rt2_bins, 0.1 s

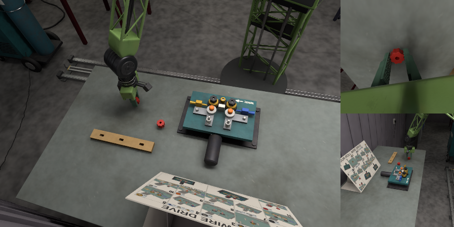R 932 -131 860, 0 0 -100, 79 61 0, 31. Base. Camera 1200 421 1648, -34 -42 -84, -67 73 -10

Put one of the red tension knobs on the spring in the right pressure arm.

0 128 129 139 128 128 131 207 128 128 128
